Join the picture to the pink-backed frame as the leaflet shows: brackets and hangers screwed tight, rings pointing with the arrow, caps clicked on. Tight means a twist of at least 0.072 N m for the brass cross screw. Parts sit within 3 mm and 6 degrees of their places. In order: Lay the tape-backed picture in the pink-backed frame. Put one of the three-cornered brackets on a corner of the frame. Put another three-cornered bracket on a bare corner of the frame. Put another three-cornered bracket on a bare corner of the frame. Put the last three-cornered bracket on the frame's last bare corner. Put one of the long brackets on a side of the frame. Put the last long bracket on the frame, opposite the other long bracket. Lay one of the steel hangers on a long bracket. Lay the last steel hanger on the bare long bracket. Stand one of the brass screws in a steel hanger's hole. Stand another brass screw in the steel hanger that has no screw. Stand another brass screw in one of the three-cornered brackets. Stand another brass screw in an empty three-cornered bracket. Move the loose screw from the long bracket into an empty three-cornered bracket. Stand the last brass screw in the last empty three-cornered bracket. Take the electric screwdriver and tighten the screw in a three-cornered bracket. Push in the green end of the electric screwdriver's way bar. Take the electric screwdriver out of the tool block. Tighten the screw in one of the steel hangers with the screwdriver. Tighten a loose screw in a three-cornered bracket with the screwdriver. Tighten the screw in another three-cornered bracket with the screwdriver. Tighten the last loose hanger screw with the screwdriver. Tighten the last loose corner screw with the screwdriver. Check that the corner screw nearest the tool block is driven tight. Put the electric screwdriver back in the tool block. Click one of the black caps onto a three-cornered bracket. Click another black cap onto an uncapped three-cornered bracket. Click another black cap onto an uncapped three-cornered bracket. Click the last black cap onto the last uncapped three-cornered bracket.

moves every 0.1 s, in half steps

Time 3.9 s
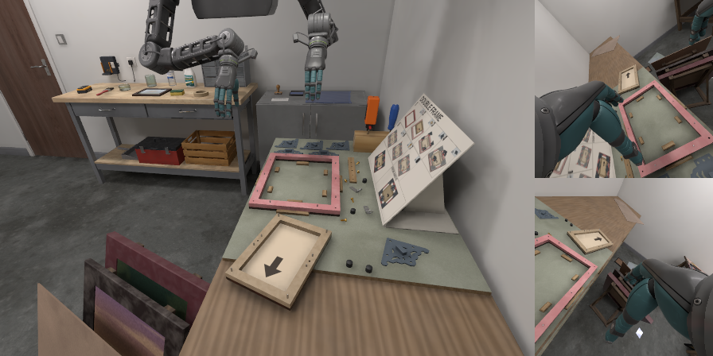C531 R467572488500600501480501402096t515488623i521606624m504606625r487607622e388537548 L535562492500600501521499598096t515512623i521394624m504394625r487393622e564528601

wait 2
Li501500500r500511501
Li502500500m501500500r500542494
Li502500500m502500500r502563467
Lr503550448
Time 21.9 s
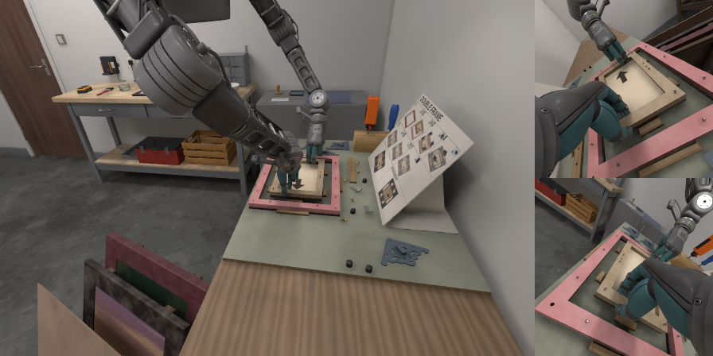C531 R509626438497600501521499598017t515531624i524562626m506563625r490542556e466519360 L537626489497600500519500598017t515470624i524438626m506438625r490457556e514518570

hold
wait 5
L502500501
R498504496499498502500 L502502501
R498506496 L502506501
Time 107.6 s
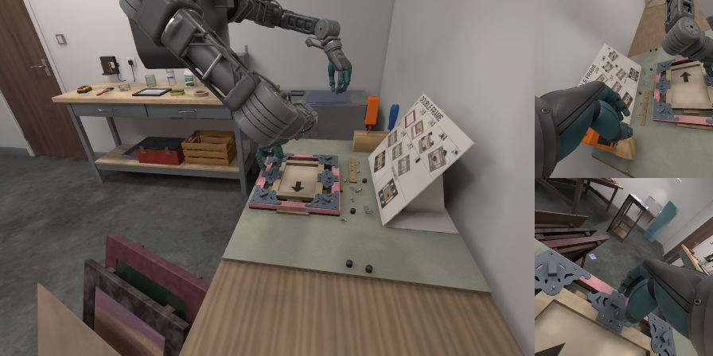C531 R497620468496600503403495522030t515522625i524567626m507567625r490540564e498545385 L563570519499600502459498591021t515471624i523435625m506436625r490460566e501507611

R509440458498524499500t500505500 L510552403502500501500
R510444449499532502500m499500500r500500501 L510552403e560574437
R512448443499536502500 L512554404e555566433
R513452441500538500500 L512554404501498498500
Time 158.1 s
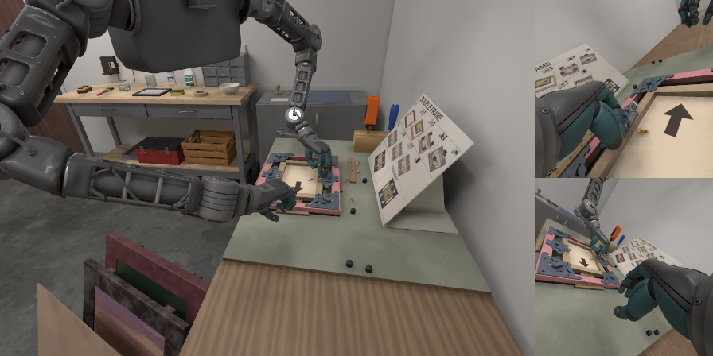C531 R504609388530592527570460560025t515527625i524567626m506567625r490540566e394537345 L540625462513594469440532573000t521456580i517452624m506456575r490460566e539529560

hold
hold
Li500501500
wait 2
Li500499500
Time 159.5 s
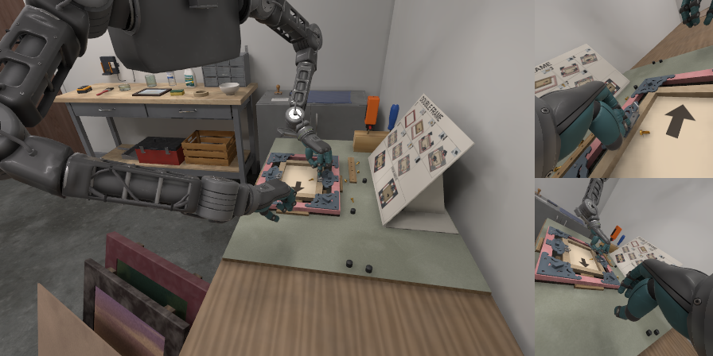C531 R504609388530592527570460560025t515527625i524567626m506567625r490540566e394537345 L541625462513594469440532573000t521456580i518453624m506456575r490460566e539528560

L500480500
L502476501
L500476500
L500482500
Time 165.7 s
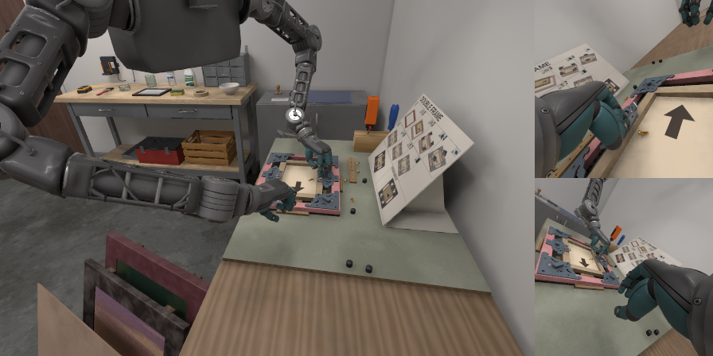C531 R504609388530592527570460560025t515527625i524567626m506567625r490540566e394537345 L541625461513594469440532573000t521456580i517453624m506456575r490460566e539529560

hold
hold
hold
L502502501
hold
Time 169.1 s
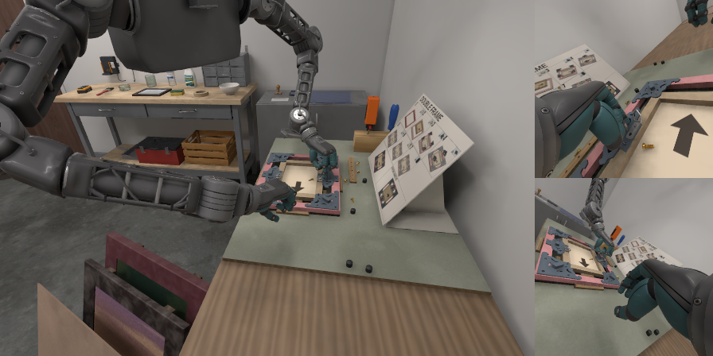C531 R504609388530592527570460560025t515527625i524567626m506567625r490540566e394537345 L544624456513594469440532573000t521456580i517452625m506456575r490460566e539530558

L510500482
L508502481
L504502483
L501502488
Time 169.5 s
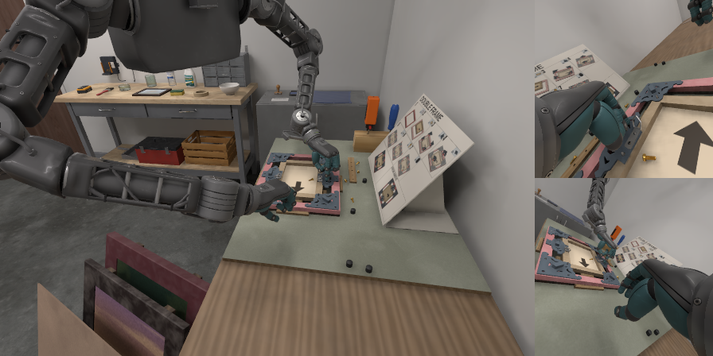C531 R504609388530592527570460560025t515527625i524567626m506567625r490540566e394537345 L545624452513594469440532573000t521456580i517452625m506456575r490460566e539533557

L497500493
L495500497
hold
L496500499
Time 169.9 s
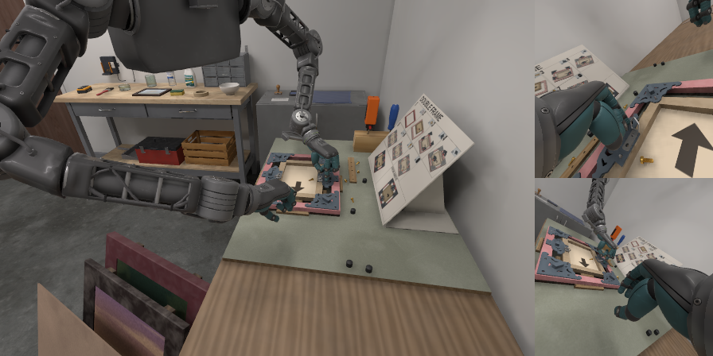C531 R504609388530592527570460560025t515527625i524567626m506567625r490540566e394537345 L545625452513594469440532573000t521456580i517452625m506456575r490460566e539533556

hold
L497500501
L497500501
hold
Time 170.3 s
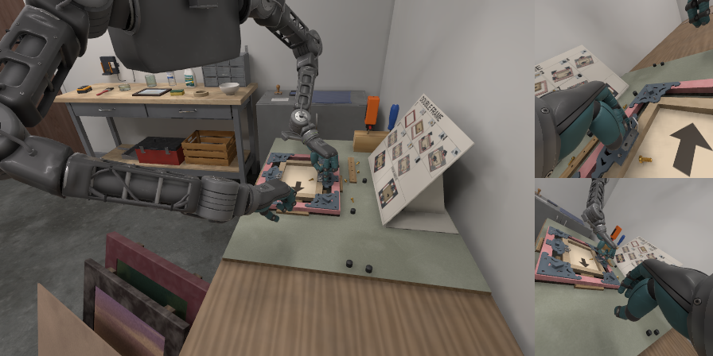C531 R504609388530592527570460560025t515527625i524567626m506567625r490540566e394537345 L544624452513594469440532573000t521456580i517452625m506456575r490460566e539534556

hold
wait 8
L502498501
L503494499
L503490499
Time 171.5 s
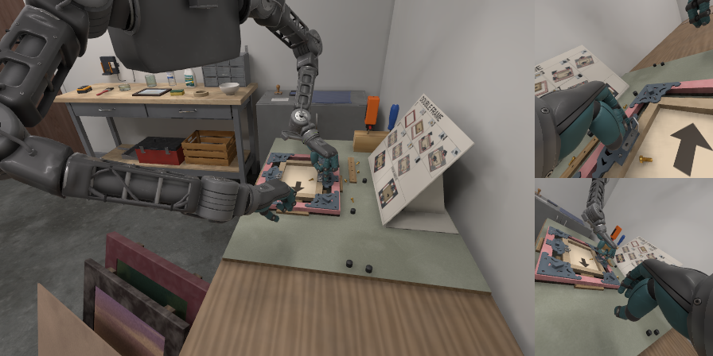C531 R504609388530592527570460560025t515527625i524567626m506567625r490540566e394537345 L544624452513594469440532573000t521456580i517452625m506456575r490460566e539533556

L504482498
L503476499
L503472499
L502476501
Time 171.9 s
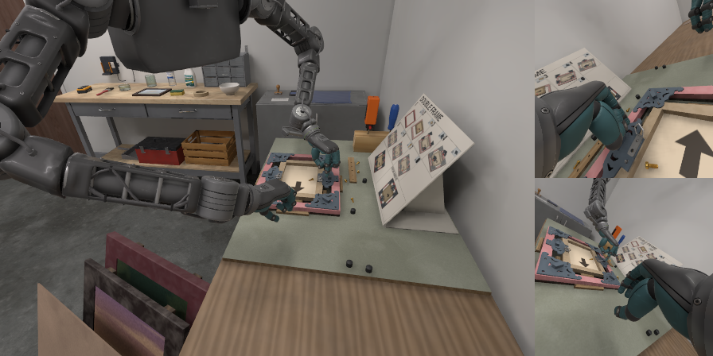C531 R504609388530592527570460560025t515527625i524567626m506567625r490540566e394537345 L545620452513594469440532573000t521456580i517452625m506456575r490460566e540530557

L501484498
hold
hold
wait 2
Rt500499500i500502500m500499500
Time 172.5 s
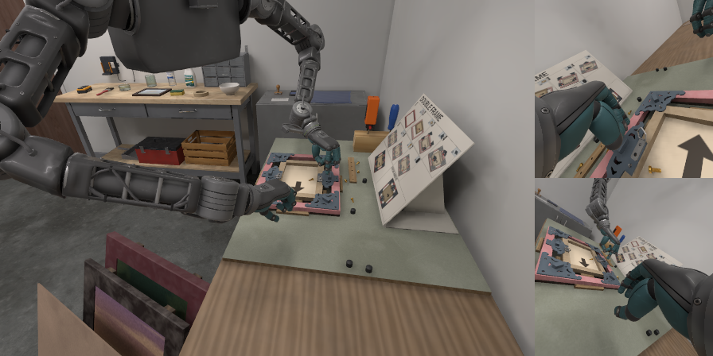C531 R504609388530592527570460560025t515527625i524567626m506567625r490540566e394537345 L545618452513594469440532573000t521456580i517452625m506456575r490460566e541529558

Rt500491501i499512502m500491494
Rt500477502i497525502m499481478
Rt500468499i495530499m500480463
Rt501472497i495526496m501489461
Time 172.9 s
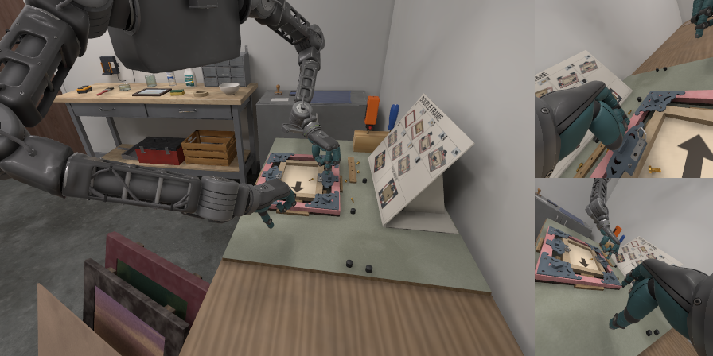C531 R504609388530592527570460560055t515500626i520596627m505545594r490540566e394537345 L545618452513594469440532573000t521456580i517452625m506456575r490460566e541529558

Rt500482497i494515496m501496473
Ri496506498m500499488
Rm500499495
hold
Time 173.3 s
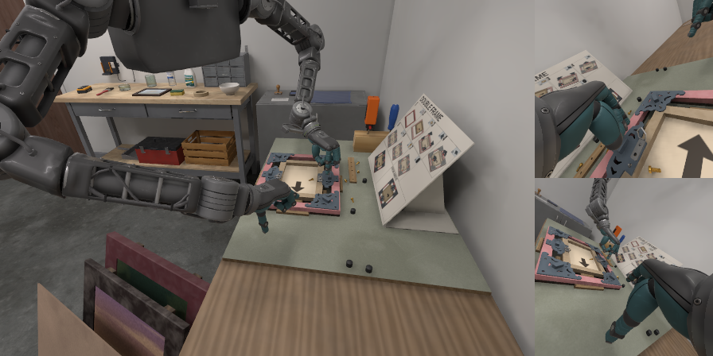C531 R504609388530592527570460560072t515488623i515606624m506544575r490540566e394537345 L545618452513594469440532573000t521456580i517452625m506456575r490460566e541529558

R505496513499498502500t500515501i500489501 L511488498502504501500
R517490538496494502500t500517499 L529466493503508502500
R532488567493488503500t500515497i500487500 L552440494506516502500
R541492589489482505500t500510491i500487489 L565422496511524502500
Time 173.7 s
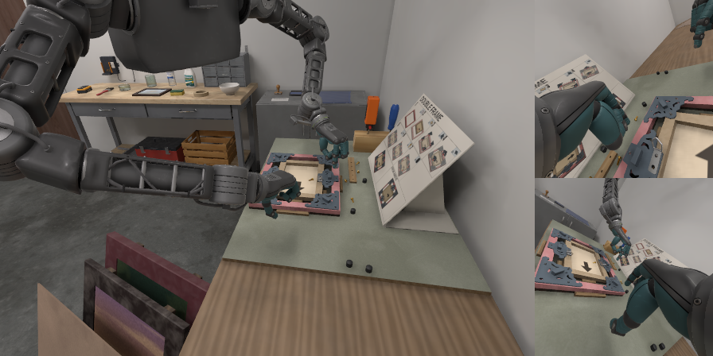C531 R508607397527593525567463565046t515506621i515591625m506544574r490540566e400537344 L552609451510595471446529579000t521456580i517452625m506456575r490460566e545522558

R542500594487478505500t501511485i501485483e598494491 L565418503512526503500
R538504586487478505500t501510487i501489485e598494499 L558422508511526505500
R532506577487480505500t501511491i501491492e586500508 L550430512509524504500
R526506566488484504500t501510497i501490498e572504515 L541440511508520503500
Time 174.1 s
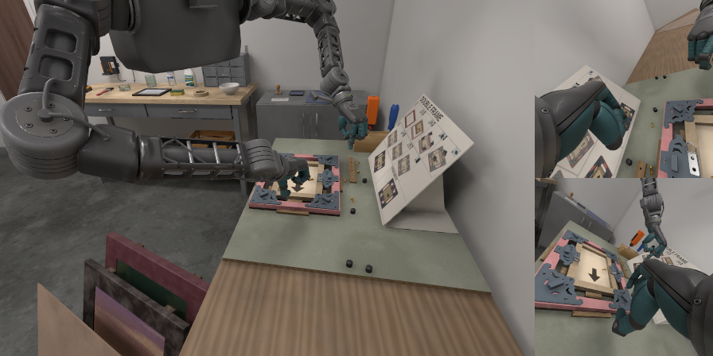C531 R515608415520596520557473578024t516519607i516574608m506544574r490540566e419536344 L563594452503597478460522589000t521456580i517452625m506456575r490460566e550504560

R522506553491488503500t501509499i501494500 L533452512506516502500
R520506542493490503500t500502499i500499499m500500499r500500499 L525462512506514502500
R518508541493490503500t500501500i500495500m500499500r500500501 L524464511507512500500
R520506542494490501500t500498500i500498500m500499500r500500501 L524462511507512500500
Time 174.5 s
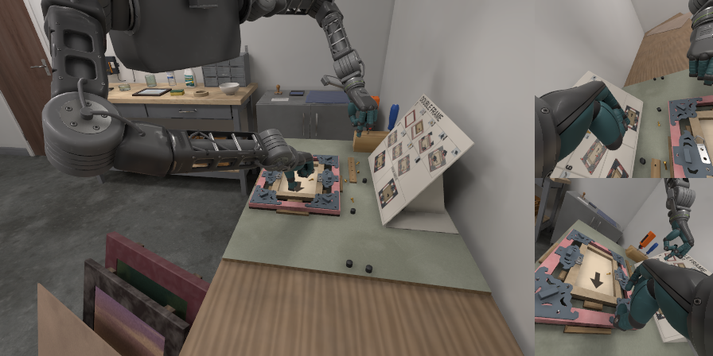C531 R519610424517597516551478583016t517525606i517568607m506543574r490540566e430538347 L569585455500598482469517594000t521456580i517452625m506456575r490460566e550495561

R520508542493490500500t500501499i501494499m500500498r500500498 L525462512506514502500
R518510544492488502500t500504500i500498500m500501500r500500499 L526462515504514501500
R517510546492488502500 L523460516506514499500
R517510546493488500500t500501500i500499500m500500501 L523458516507514500500
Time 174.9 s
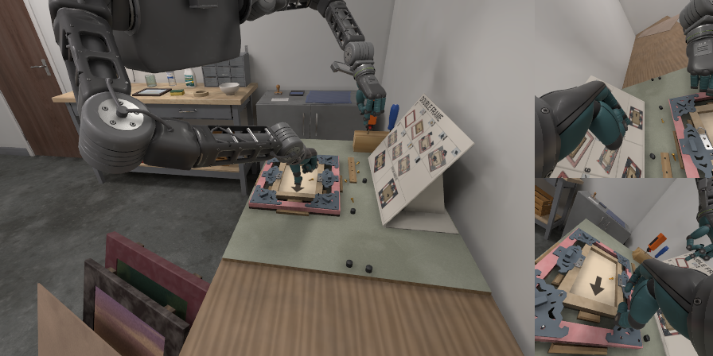C531 R523612433515598512544483588012t517528606i517565607m506544574r490540565e439539352 L574577458499599486479513597000t521456580i517452625m506456575r490460566e549488562

R521512551492488502500t500501500i500500501m500500501r500500501e552502533 L525454517507516500500e490478508
R529520571487482501500t501502499i501496499m500500499r500500499e573504552 L534434528510522500500e482476512
R539530589484478502500t501500500i500500501m500500501r500500501e586508576 L538416543513530499500
R540542597483476500500t501500500i500501500 L531408555513532499500
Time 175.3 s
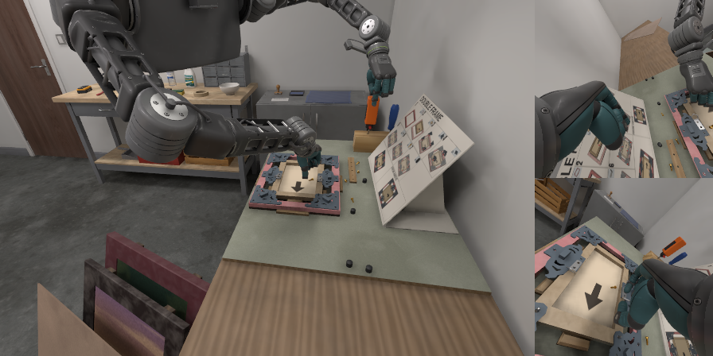C531 R529617448512599504532492594010t518529606i518564608m506543574r490540566e453541363 L581563465498600494496506600000t521456580i517452625m506456575r490460566e545482564

R536550590484476499500m500500501r500500501 L515414556511530498500
R526554568487480498500e538532594 L497432554508524498500
R517548546491488499500e512538578 L487454544507518500500
R507530522496494499500e499526545 L488478525
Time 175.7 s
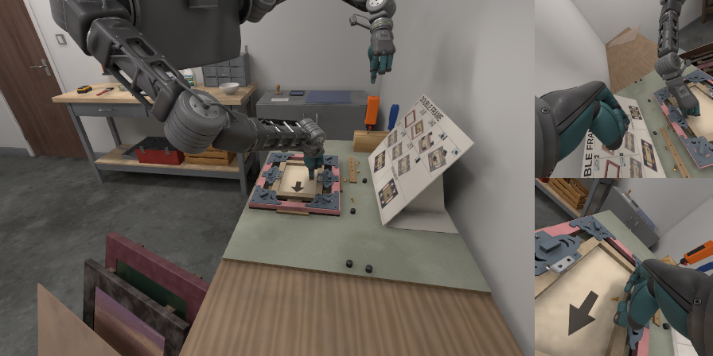C531 R534627461513599498520500598011t518528606i518565608m506543574r490540566e462546382 L580550475499600500512500599000t521456580i517452625m506456575r490460566e539473568

Re499510516
R502500497498500499500 L498500499500500500500
hold
hold
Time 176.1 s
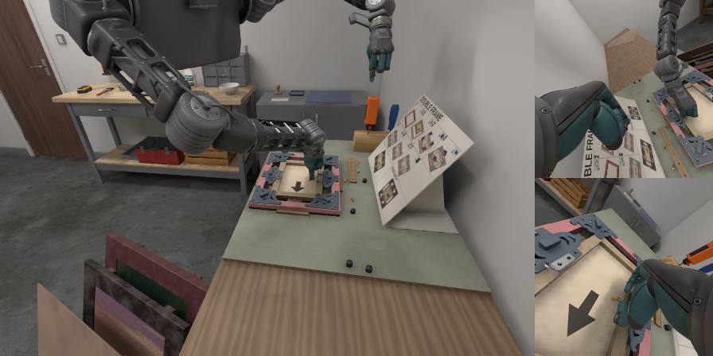C531 R535628461513599497520500598011t518528606i518565608m506543574r490540566e462547384 L580549476499600500512500599000t521456580i517452625m506456575r490460566e538472568

hold
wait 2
R499502502
R499506502e490512508
R499508502e486518510
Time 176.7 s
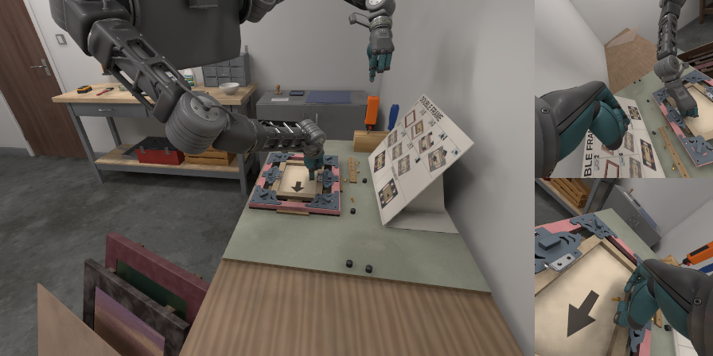C531 R535628461513599497520500598011t518528606i518565608m506543574r490540566e462548385 L580549476499600500512500599000t521456580i517452625m506456575r490460566e538472568

R496510502e486518510
R497510501e487514508
R497510501e487514508
R497512501e489514509
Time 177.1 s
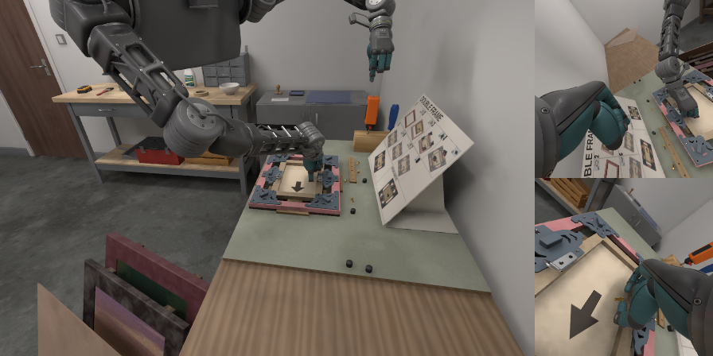C531 R534630461513599497520500598011t518528606i518565608m506543574r490540566e459552387 L580549476499600500512500599000t521456580i517452625m506456575r490460566e538472568

R497512501e489512509
R500508500
R500508500
R500508500
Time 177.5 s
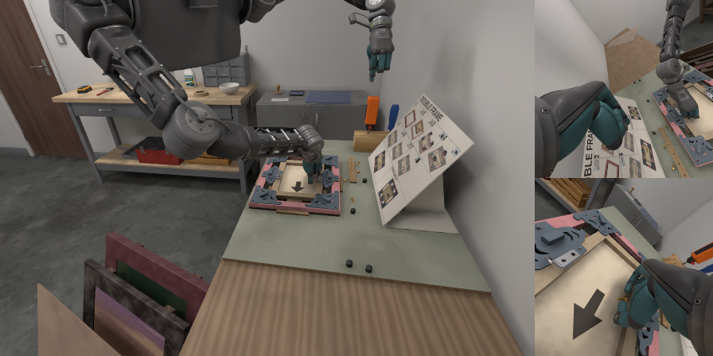C531 R534632461513599497520500598011t518528606i518565608m506543574r490540566e458553389 L580549476499600500512500599000t521456580i517452625m506456575r490460566e538472568

R500508500
R500508500
R500508500
R500508500
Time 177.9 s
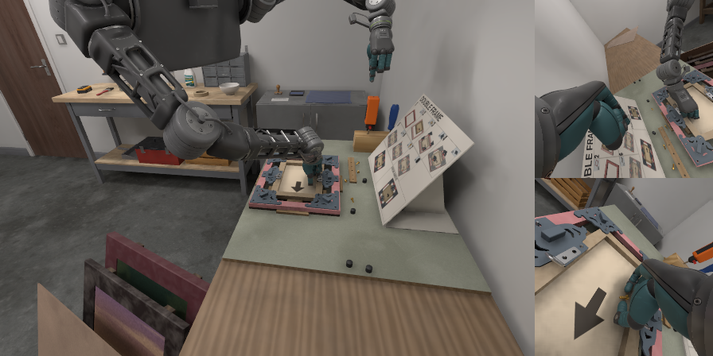C531 R534634461513599497520500598011t518528606i518565607m506543574r490540566e458554389 L580549476499600500512500599000t521456580i517452625m506456575r490460566e538472568

R500500500t499500500
hold
hold
hold
Ri499500501
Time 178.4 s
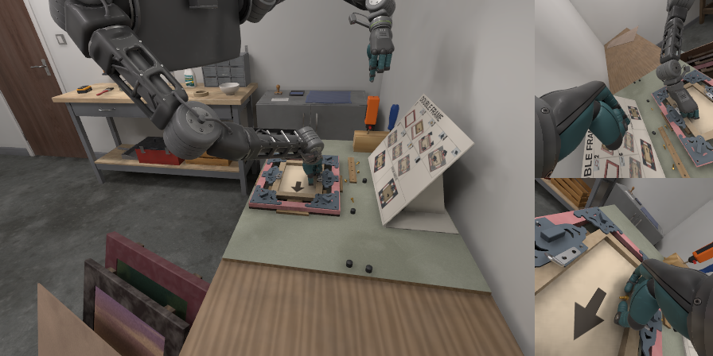C531 R534634461513599497520500598010t517529606i517565608m506543574r490540566e458554390 L580549476499600500512500599000t521456580i517452625m506456575r490460566e538472568

hold
Rt500503501i500497501
Rt500505500i500495500
Ri501495500
R498502499i501495500
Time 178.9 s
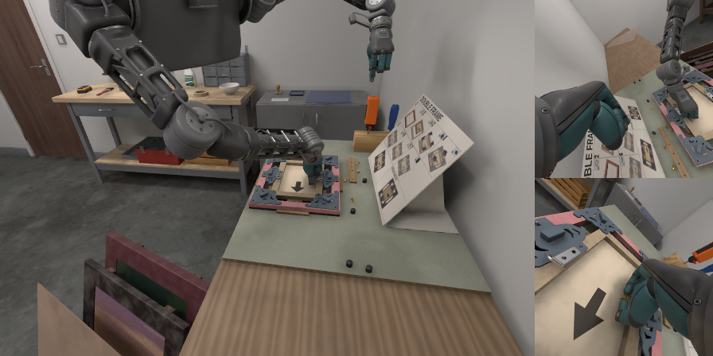C531 R534634461513599497520500598004t517533606i518560608m506543574r490540566e458554390 L580549476499600500512500599000t521456580i517452625m506456575r490460566e538472568

Rt500502500i500495500
Ri500495500
Rt500502500i500495500
Rt500503500i500495500
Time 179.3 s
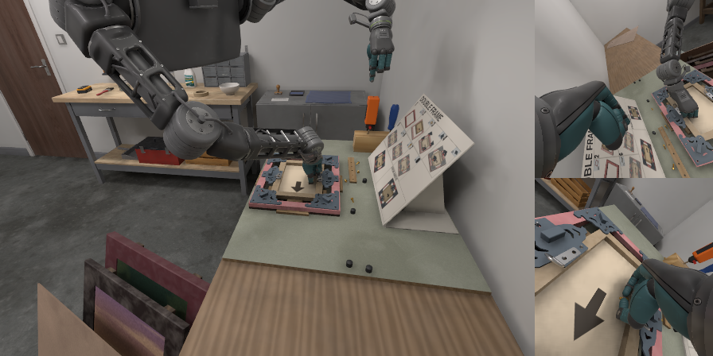C531 R534634461513599497520500598000t517535606i519555608m506543574r490540566e458554389 L580549476499600500512500599000t521456580i517452625m506456575r490460566e538472568

Rt500503500i500495500
Rt500503500i500497500
Rt500503500
Rt500500499i500499499
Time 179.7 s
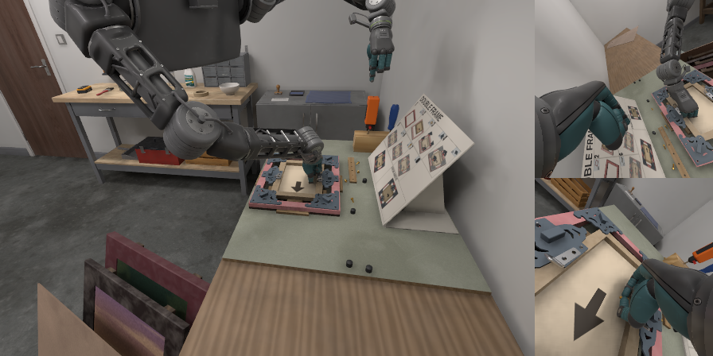C531 R534634461513599497520500598000t517538607i519552608m506543574r490540566e458554389 L580549476499600500512500599000t521456580i517452625m506456575r490460566e538472568

Rt501502498i501496498m500500497r500500497
hold
Rt501503499m500500497r500500497
Rt500503499m500500497r500500497
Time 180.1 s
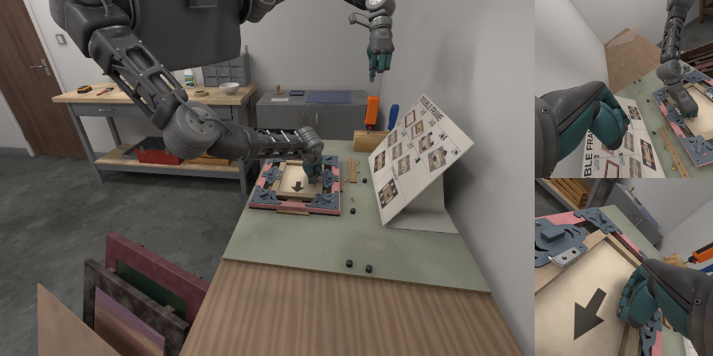C531 R534634461513599497520500598000t518538606i520551608m506543571r490540563e458554389 L580549476499600500512500599000t521456580i517452625m506456575r490460566e538472568

Rm500500497r500500497
R500504500m500500497r500500497
hold
R498502499i500496498m500500497r500501498
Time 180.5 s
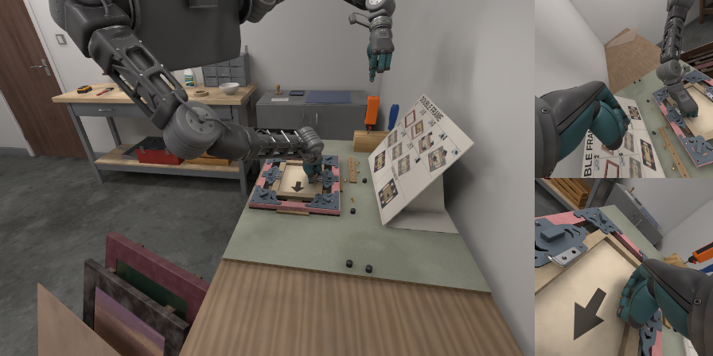C531 R534634461513599497520500598000t518538606i520551608m506544568r490540560e458554390 L580549476499600500512500599000t521456580i517452625m506456575r490460566e538472568

hold
hold
Rm500501498r500501499
R500500500
R500496500
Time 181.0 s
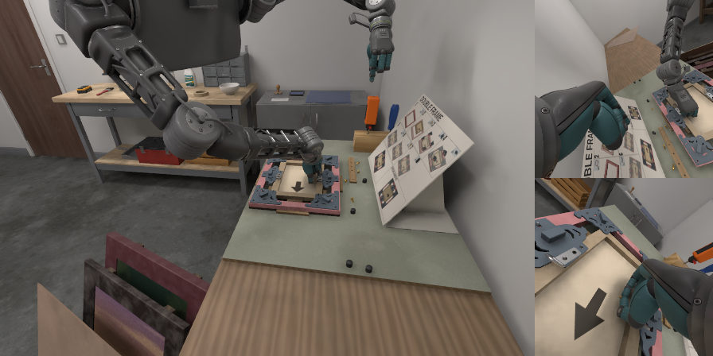C531 R534634461513599497520500598000t518538606i519551608m506544564r490542558e458554389 L580549476499600500512500599000t521456580i517452625m506456575r490460566e538472568

R500492500
R501484496500502500500
R501476488t500502499i501497498m500500501
R498472464501508498500m500500502r500500501
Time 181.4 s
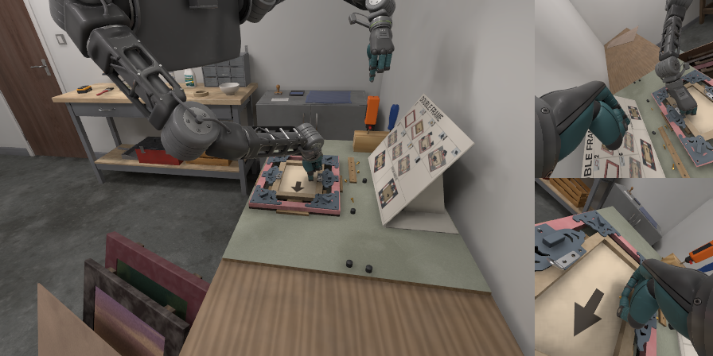C531 R534630460513599497521500598000t518537606i519551608m506545565r490542558e457553387 L580549476499600500512500599000t521456580i517452625m506456575r490460566e538472568

R493474439501514498500m500499503
R488480414500522500500i500498498r500500502
R487486402500526500500
R487492394500528500500
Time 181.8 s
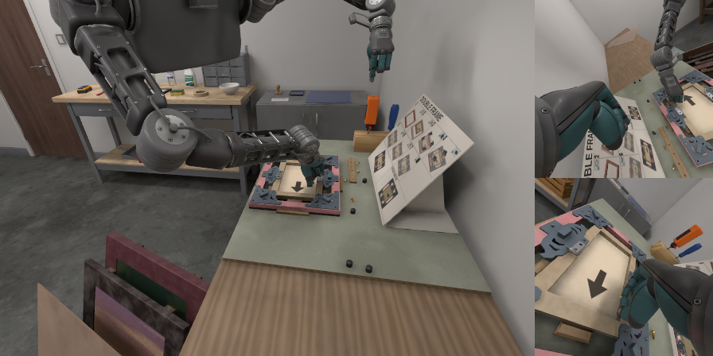C531 R531626442513599495536500593000t517538606i519552608m507544567r490542560e449552374 L580549476499600500512500599000t521456580i517452625m506456575r490460566e538472568

R486496392500530500500
R486500392502530501500
R486502392500530500500e447488450
R488506393500530500500
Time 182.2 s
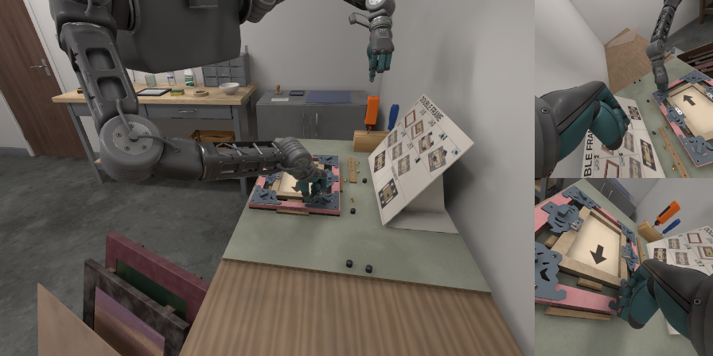C531 R528626419512599493556500583000t517538606i519552608m507544567r490542560e437551362 L580549476499600500512500599000t521456580i517452625m506456575r490460566e538472568

R488510393500530500500
R486518399500528500500
R488524407500524500500
R491526431500518500500
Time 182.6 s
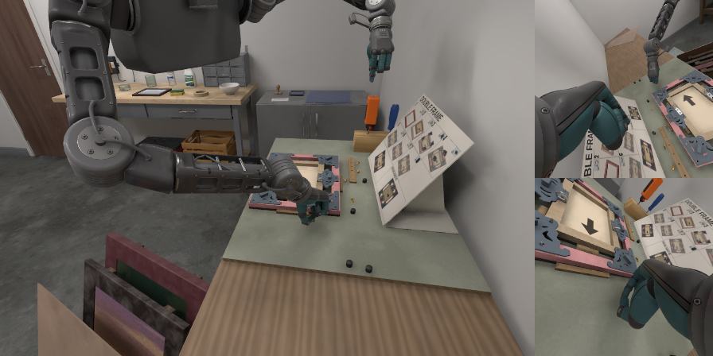C531 R526630399510599491570499571000t517538606i519552608m507544567r490542560e428549356 L580549476499600500512500599000t521456580i517452625m506456575r490460566e538472568

R495524458500512500500
R497518479
hold
hold
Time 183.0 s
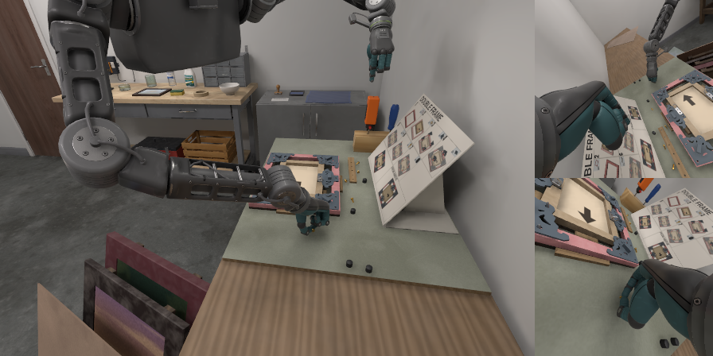C531 R525633395510599491573499568000t517538606i519552608m507544567r490542560e426550356 L580549476499600500512500599000t521456580i517452625m506456575r490460566e538472568

hold
hold
Rt500501500i501497498m500500501r500499501
R502502501499500502500
R502506501
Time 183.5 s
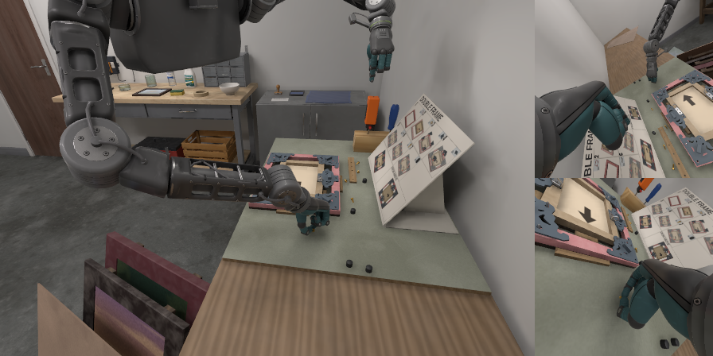C531 R525633395509599490573500569000t517537606i520551608m507543568r490541561e426550356 L580549476499600500512500599000t521456580i517452625m506456575r490460566e538472568

R502508501
R502510501
R501510503
R500510500
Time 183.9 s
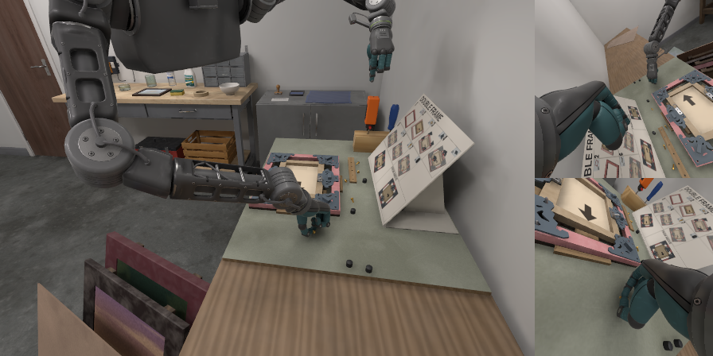C531 R526635395509599490573500568000t517537606i520551608m507544568r490541561e427550357 L580549476499600500512500599000t521456580i517452625m506456575r490460566e538472568

R498510499
R498510499
R499508502
R499508502
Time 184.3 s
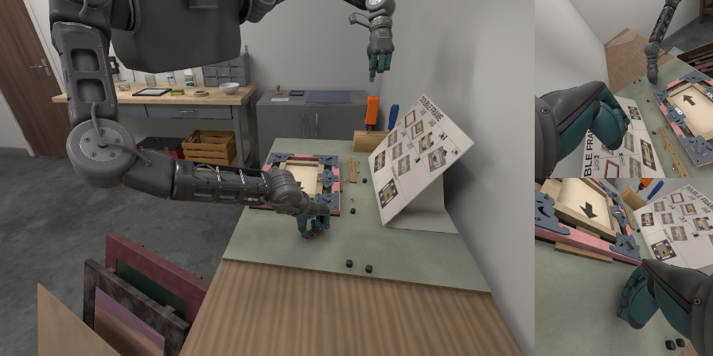C531 R526636395509599490573500568000t517537606i520551607m507544568r490541561e427551358 L580549476499600500512500599000t521456580i517452625m506456575r490460566e538472568

R500500500
hold
hold
hold
hold
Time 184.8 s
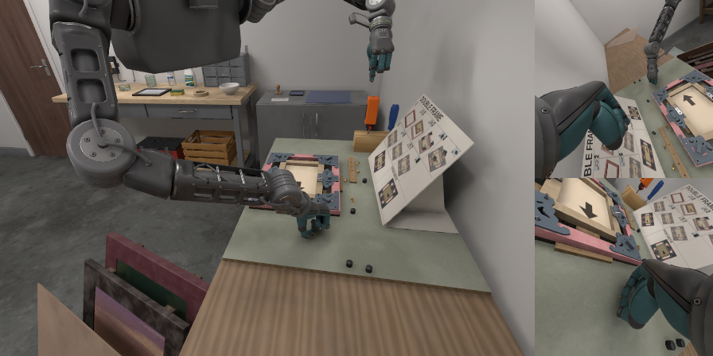C531 R526636395509599490573500569000t517537606i520551607m507544568r490541561e427551358 L580549476499600500512500599000t521456580i517452625m506456575r490460566e538472568

hold
R499500502t500501500i500499499
Rt500499500i500499500
Rt500498500i500502500
Rt500495501i500504500
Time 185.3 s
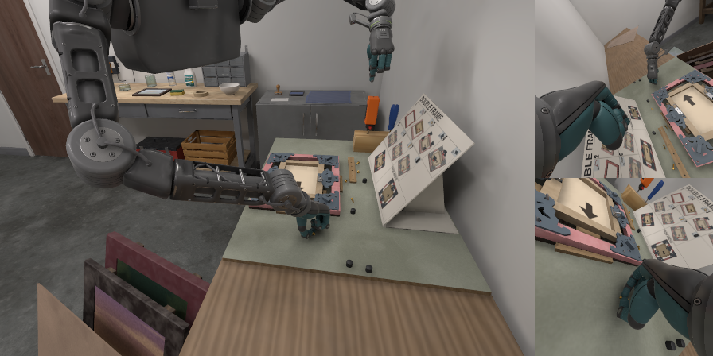C531 R526636395509599490573500569000t517536606i520552608m507544568r490541561e427551358 L580549476499600500512500599000t521456580i517452625m506456575r490460566e538472568

Rt500490500i499513500m500500502r500500501
Rt500494500i498511500m500500504r500499503
Ri498508500m500500504r500499504
Rm500500504
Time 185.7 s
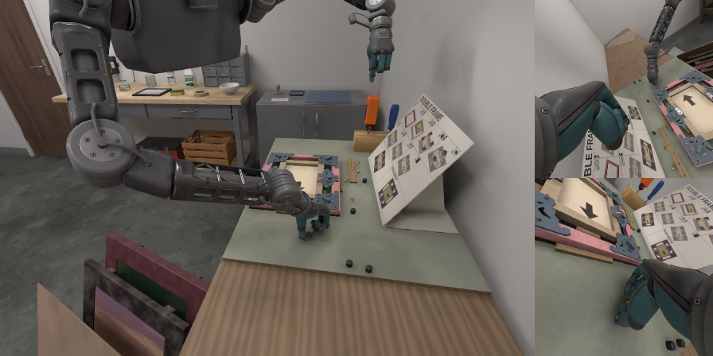C531 R526636395509599490573500569009t517529606i518564607m507543572r490540564e427551358 L580549476499600500512500599000t521456580i517452625m506456575r490460566e538472568

Rr500500502
hold
Rr500500501
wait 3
R500496500
R501488498502500501500
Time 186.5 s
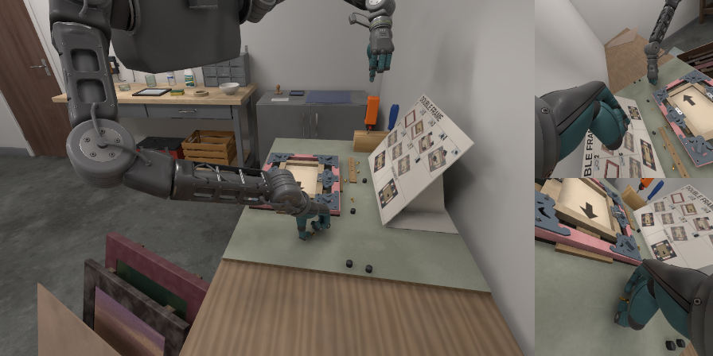C531 R525636395509599490573500569010t517529606i518565608m507543574r490540566e427551358 L580549476499600500512500599000t521456580i517452625m506456575r490460566e538472568

R503484495507500507500
R506486495513500513500
R508490491518500517500
R508496491523500520500
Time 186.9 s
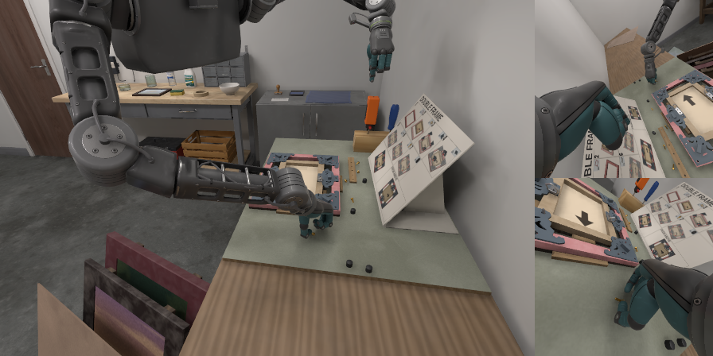C531 R526633394501600498573501569010t517529606i518565608m507543574r490540566e430549357 L580549476499600500512500599000t521456580i517452625m506456575r490460566e538472568

R508500491525500524500
R510500492525500524500
R510500490526500522500
R507500490526500522500
